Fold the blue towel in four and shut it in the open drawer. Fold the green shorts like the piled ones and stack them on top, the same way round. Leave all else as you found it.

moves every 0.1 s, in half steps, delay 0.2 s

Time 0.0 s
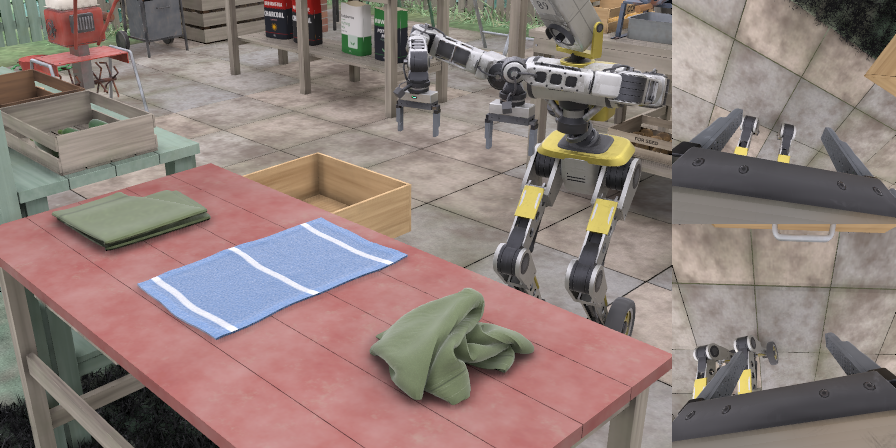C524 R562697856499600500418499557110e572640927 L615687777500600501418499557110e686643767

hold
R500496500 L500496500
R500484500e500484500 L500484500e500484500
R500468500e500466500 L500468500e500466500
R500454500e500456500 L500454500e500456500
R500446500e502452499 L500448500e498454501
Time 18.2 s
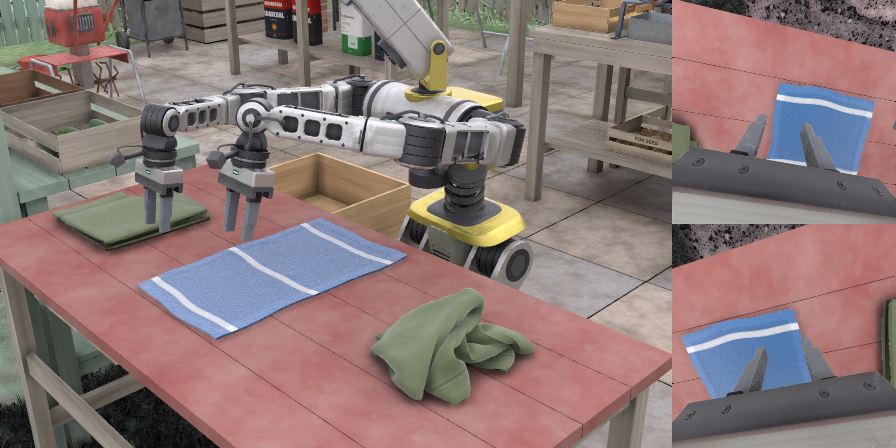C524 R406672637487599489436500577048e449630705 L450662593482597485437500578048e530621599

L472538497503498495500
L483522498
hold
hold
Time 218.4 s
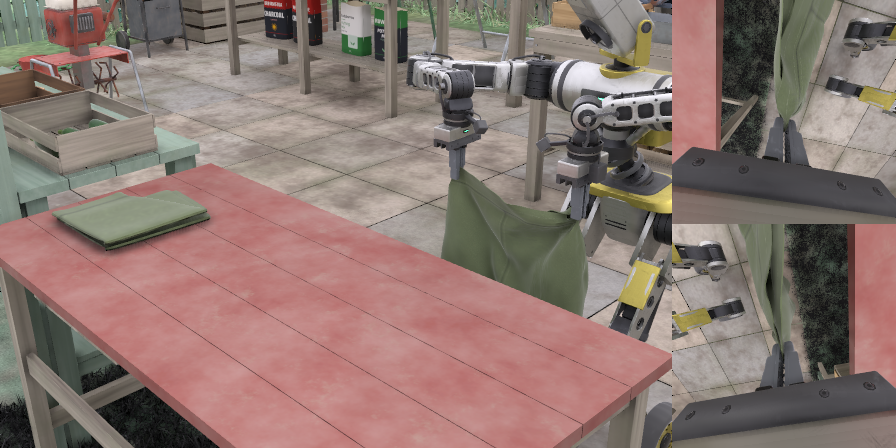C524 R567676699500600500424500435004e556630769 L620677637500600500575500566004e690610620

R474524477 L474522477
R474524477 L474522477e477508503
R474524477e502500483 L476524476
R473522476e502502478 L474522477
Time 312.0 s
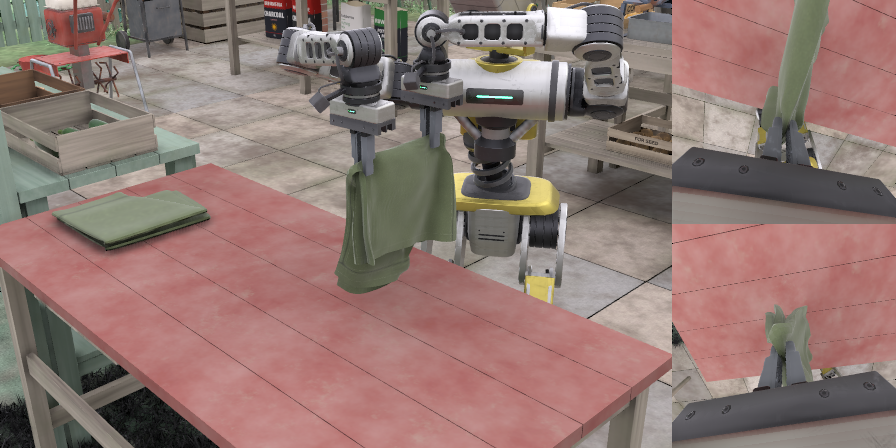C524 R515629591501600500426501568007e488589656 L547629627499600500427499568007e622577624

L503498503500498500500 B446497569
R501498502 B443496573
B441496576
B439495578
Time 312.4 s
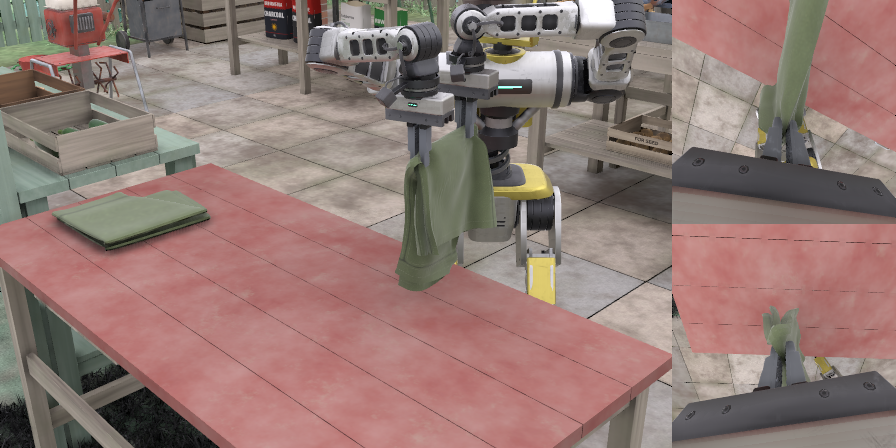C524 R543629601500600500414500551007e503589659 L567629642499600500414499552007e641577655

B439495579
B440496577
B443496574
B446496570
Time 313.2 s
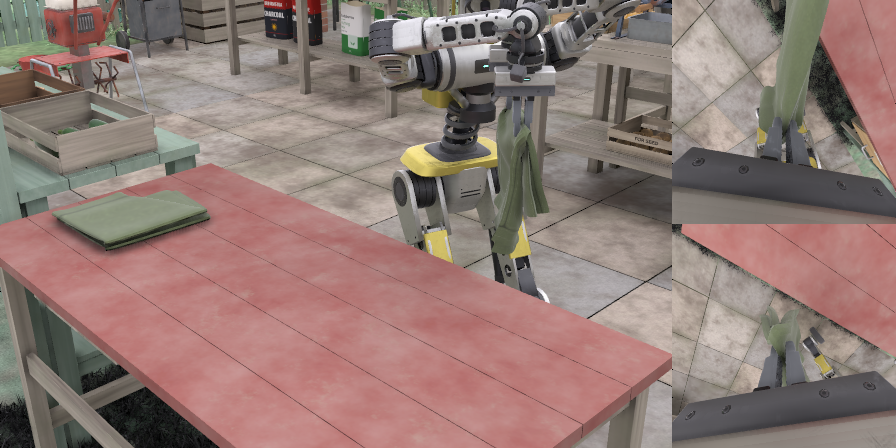C524 R593629640500600500400500509007e532589674 L597629688499600500400499509007e658577731

R497500497 B474499534
L499500498 B482500524
R499500498 B490500513
R497500497 B496500503
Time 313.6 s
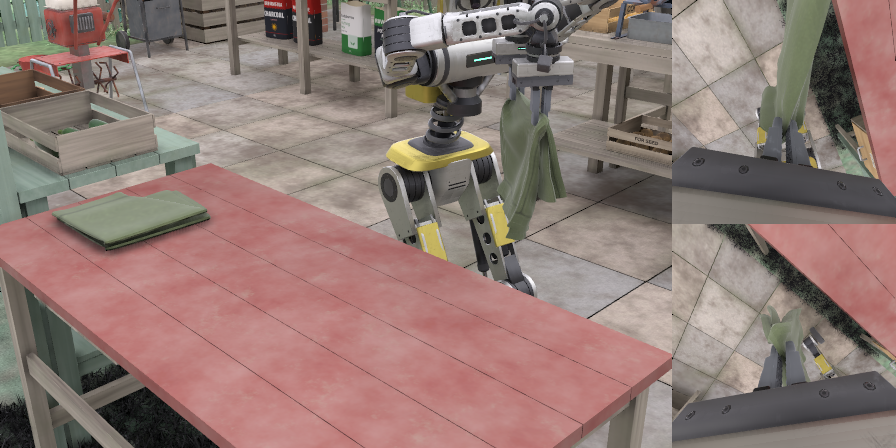C524 R603629655501600500400501496007e537589680 L601629703499600499400499497007e656577750

B498500494
B497500487
L498498501 B494500480
B491500473
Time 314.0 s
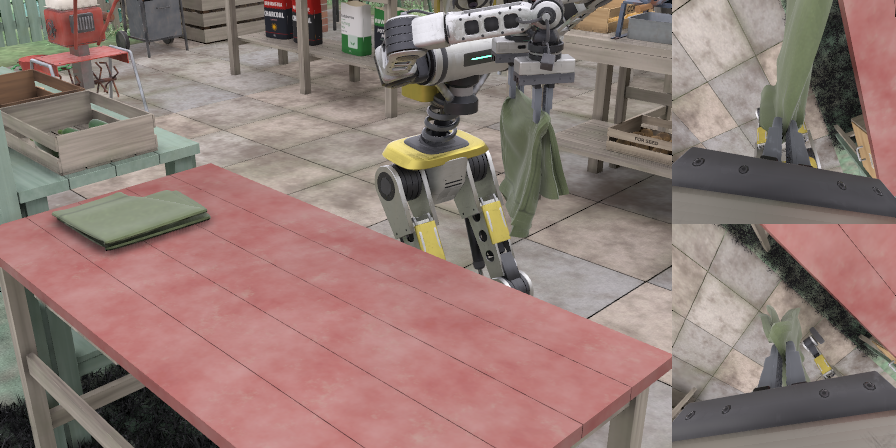C524 R602629656501600500400501496007e535589682 L600629704499600500400499496007e655577750

L498498501500502500500 B488501466
L498500501 B486501459
R498498501500502500500 L498500501 B484501453
B483500447
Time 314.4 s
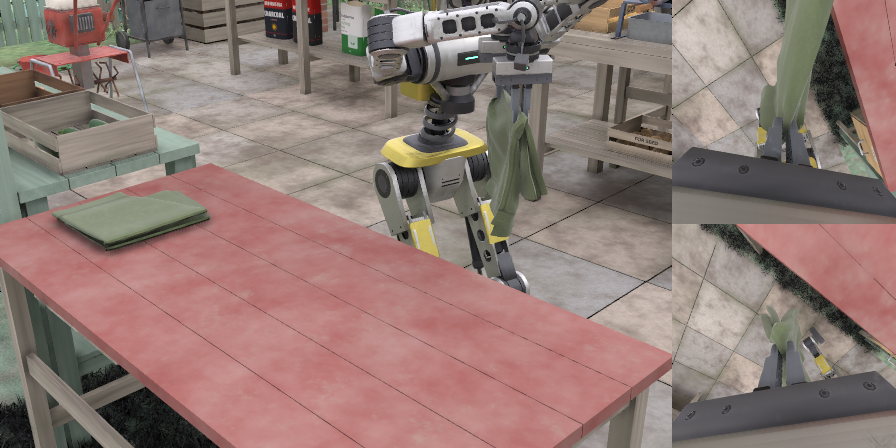C524 R588629658501600500400501505007e522589691 L590629706499600500400499506007e648577747

B481501442
R497500500 B479501437
R498498501 L500498503 B478501432
B477502428
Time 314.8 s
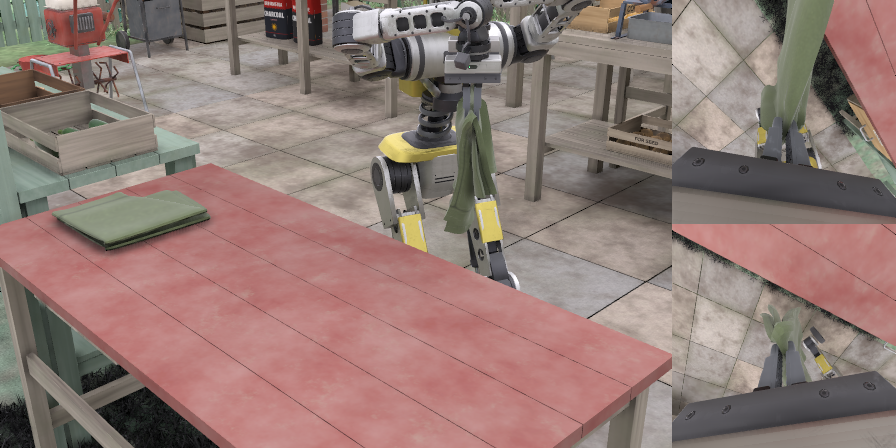C524 R562629665501600500403501523007e502589710 L572629712499600500403499523007e636577742

B476502425
B475502422
B474502420
B474502419
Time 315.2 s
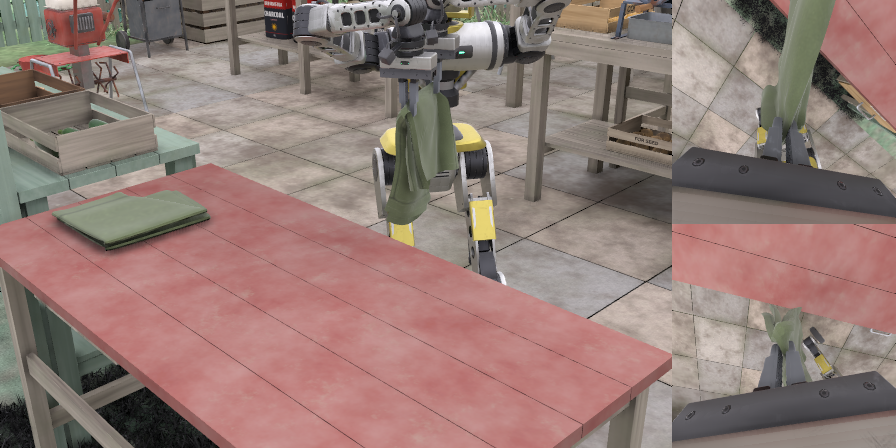C524 R530629681501600500410501544007e481589739 L551629725499600500410499544007e619577740

B474502418
B473502418
B473502419
B474502420
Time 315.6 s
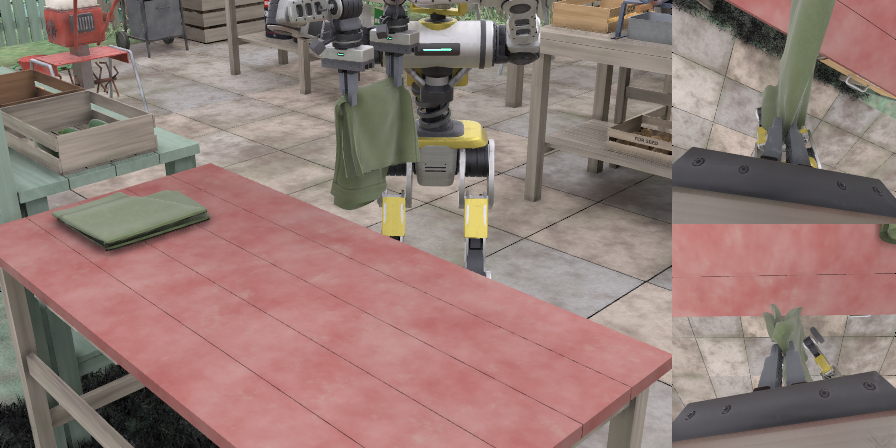C524 R500629707501600500424501565007e467589776 L531629744499600500424499565007e601577742

B475502422
B476502424
B477501428
B478501432
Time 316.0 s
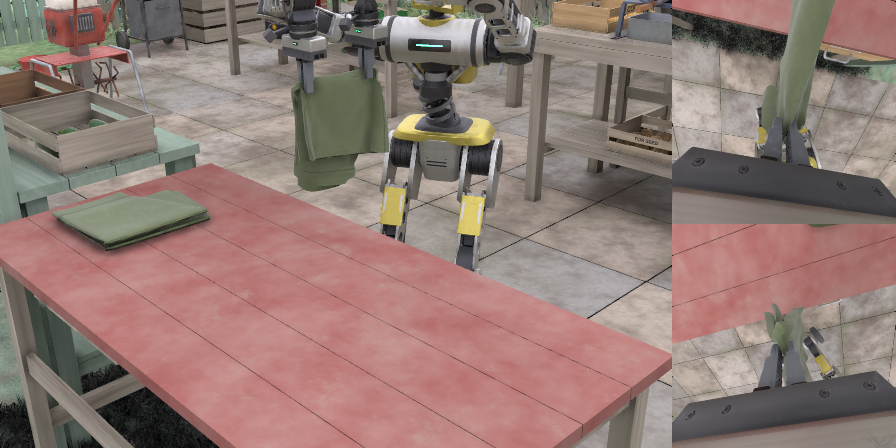C524 R478629739501600499442501582007e462589813 L517629768499600500442500582007e584577748

B479501436
B481501440
B483501446
B485501452
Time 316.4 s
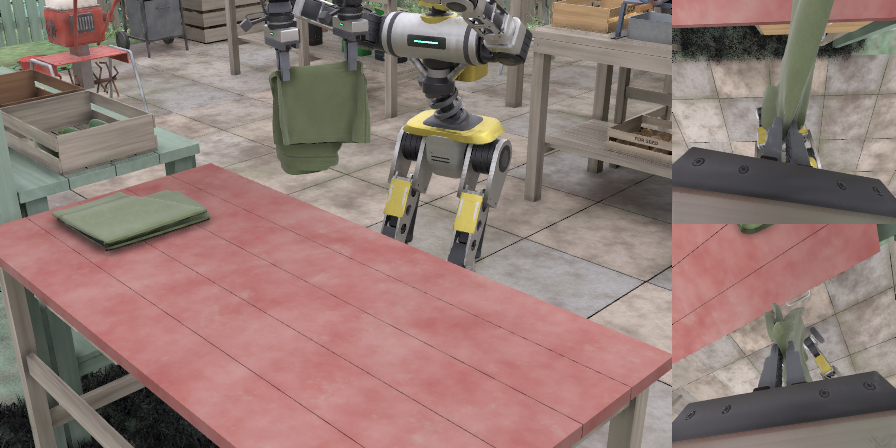C524 R466629770500600499460501592007e465589844 L509629789499600500460500592007e572577756

B486501459
R502500499 B488500465
B491500472
R500500497 L500500497 B494500479
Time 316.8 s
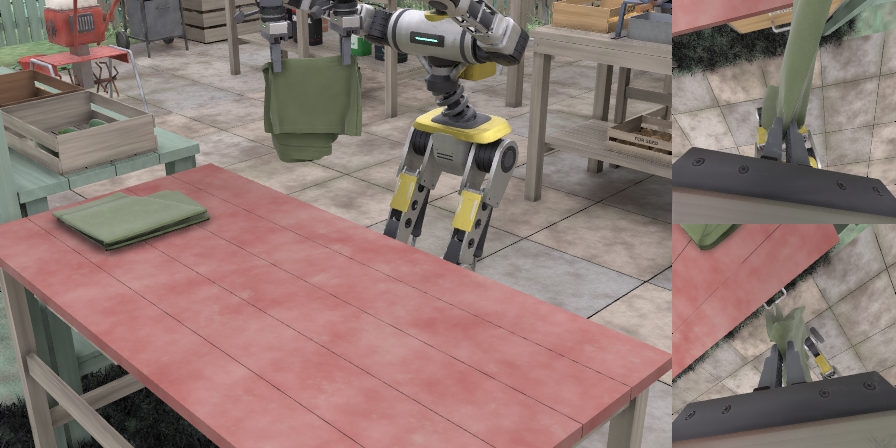C524 R461629792500600499474501596007e471589864 L507629805499600500474500597007e565577762

B496500486
B498500493
hold
hold
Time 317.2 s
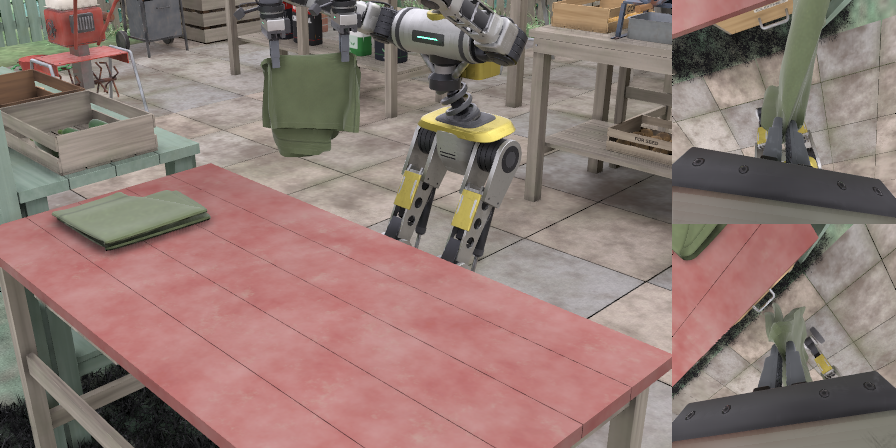C524 R460629800500600499479501598007e473589870 L507629811499600500480499598007e562577764

hold
R500498500
hold
hold
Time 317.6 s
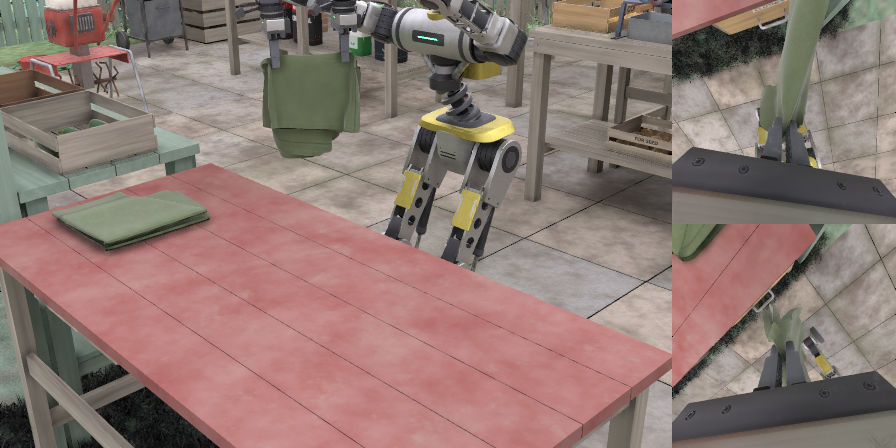C524 R460629800500600499479501598007e473589870 L507629811499600501480499598007e562577764

hold
hold
hold
hold
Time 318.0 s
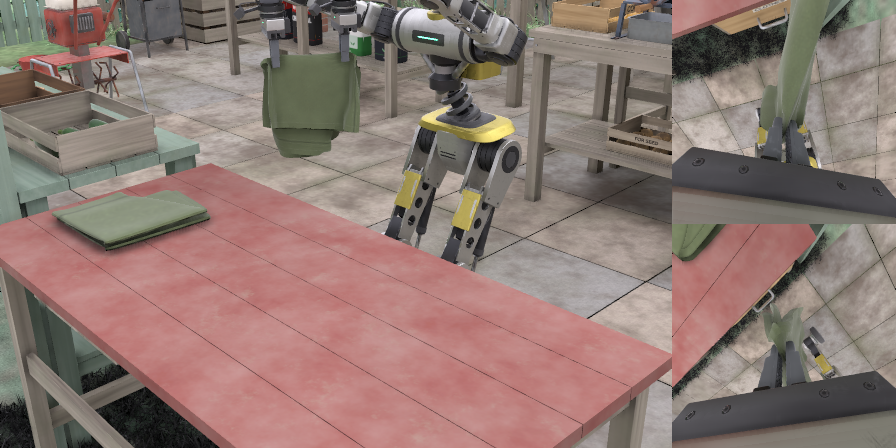C524 R460629800500600499479501598007e473589870 L507629811499600501480499598007e562577764

hold
hold
hold
hold
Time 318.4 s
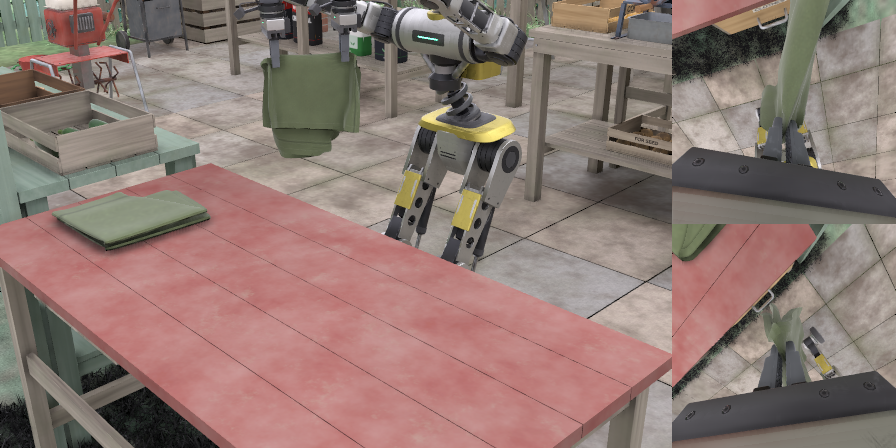C524 R460629800500600499479501598007e473589870 L507629811499600501480499598007e562577764

hold
hold
hold
hold
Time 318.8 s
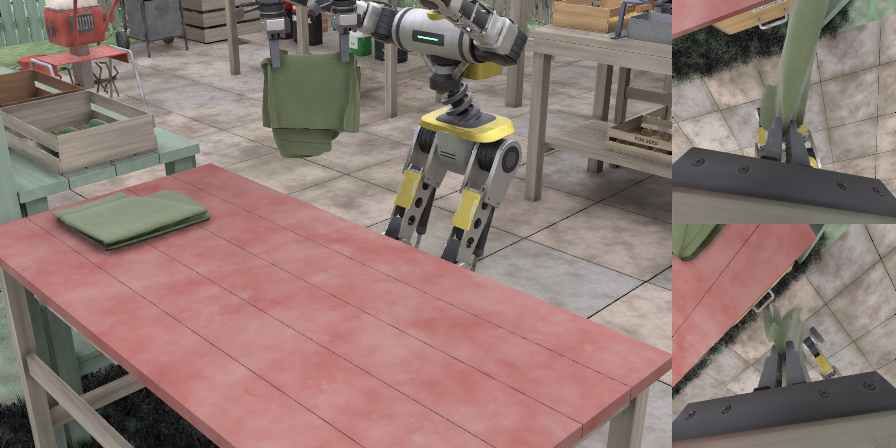C524 R460629800500600499479501598007e473589870 L507629811499600501480499598007e562577764

hold
hold
hold
hold
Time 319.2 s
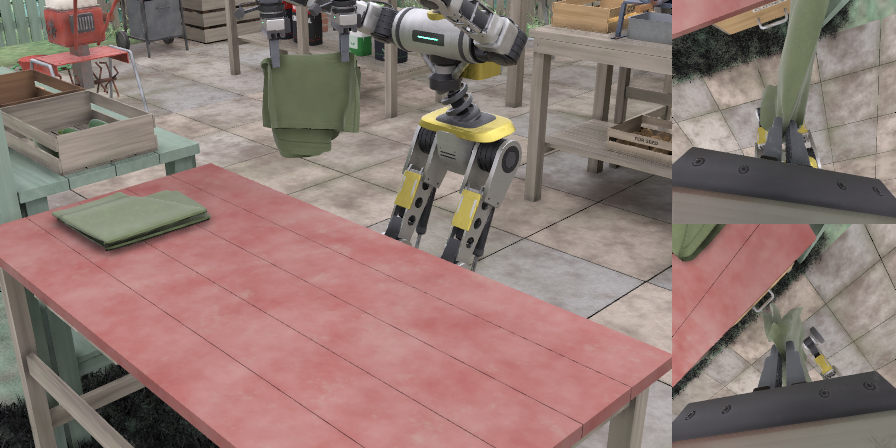C524 R460629800500600499479501598007e473589870 L507629811499600501480499598007e562577764

hold
R497498500 L497498503501500502500
R493498501501498502500 L493498503503498503500
R491498502503496503500 L488498504504498502500
R488498502501498504500 L485498507505498503500
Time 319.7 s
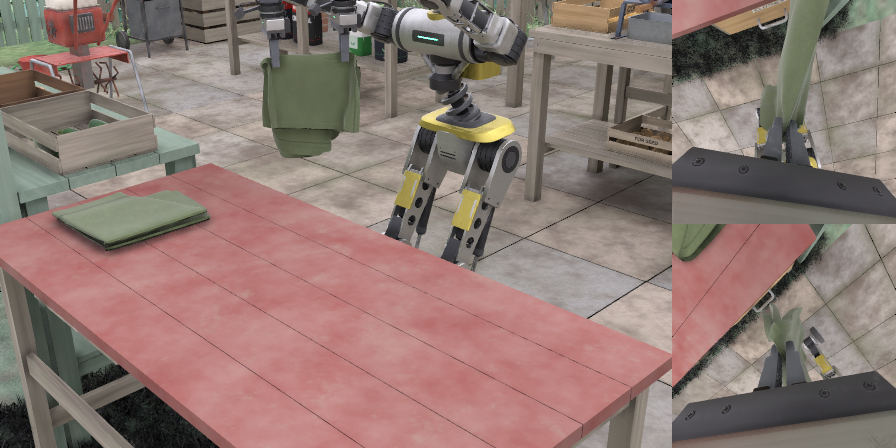C524 R460629800500600499479501598007e473589870 L506629811499600501479499598007e562577764

R486496501501498504500 L482498509507496505500
R484496503503496503500 L480498511507496505500
R483496501504494505500 L478496510507496505500
R480498501502494506500 L476496512508494507500
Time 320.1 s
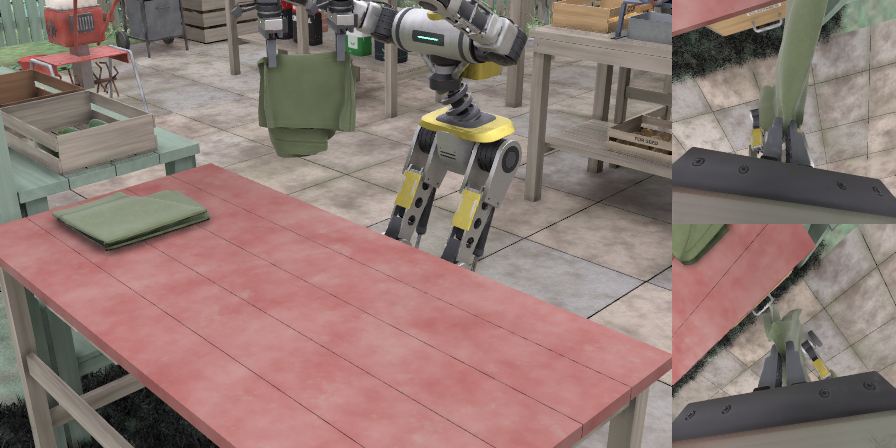C524 R457629801497600501476499597007e474589869 L503629813496600505477494597007e561579765

R478496502503494507500 L473496514509494508500
R478496502503492507500 L470496514510494510500
R476494502503492507500 L470496514510492510500
R476496502503492507500 L469496515512492508500
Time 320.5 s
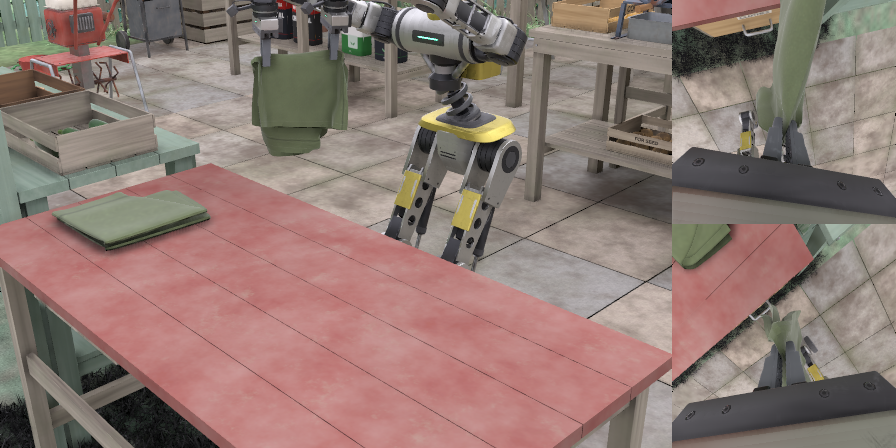C524 R452628801493600503472495596007e474589868 L497628816491599511473487595007e559580766

R474496503503492507500 L465494518512494508500
R471496503505492509500 L464494516510492510500e492504509
R471494503505492509500 L464494516512492511500e493502508
R473494501505492509500 L465494518513492510500e492506506
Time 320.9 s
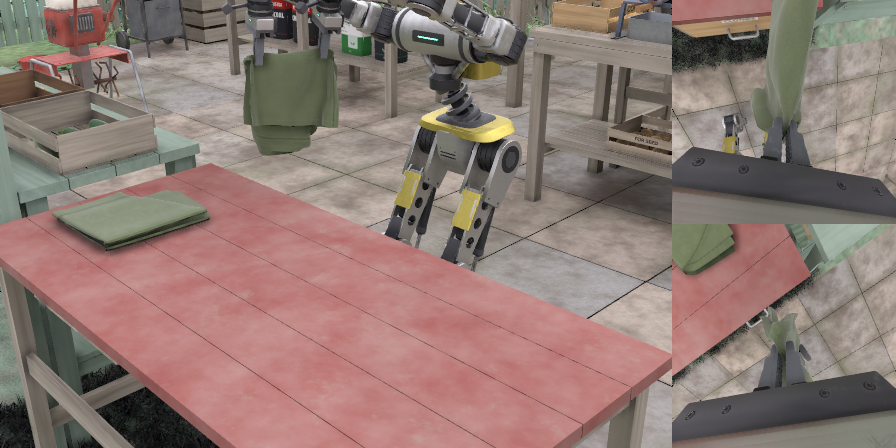C524 R447627802487599505466491593007e475589866 L490627819483597519469477592007e557582767

R471494503505492509500 L463496517513492510500
R471494503505490509500 L463496517512492511500
R470496504503490510500 L463494517512492511500
R470496501503492510500 L463492517513490510500
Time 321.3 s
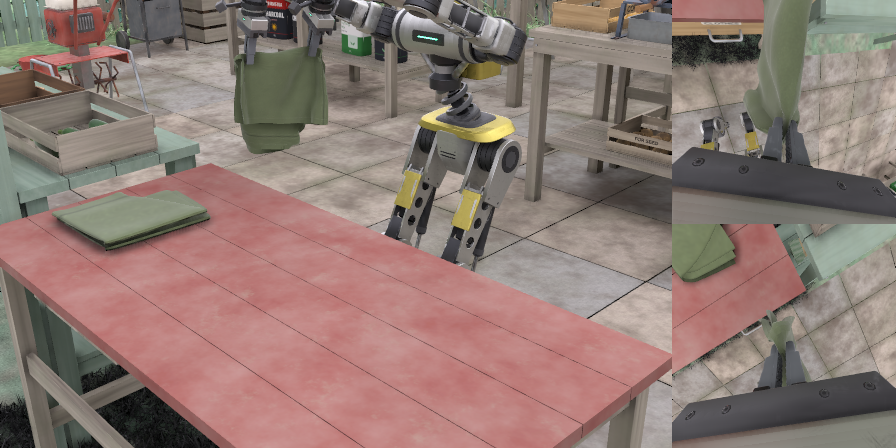C524 R440626802480598508461485591007e475588864 L482626823475593526465466587007e555584769

R470494501503492507500 L463494517513492510500
R471494503505490509500 L463496517513492510500
R471494503505490509500 L464494516513492510500
R471494503505492509500 L465494518512492511500
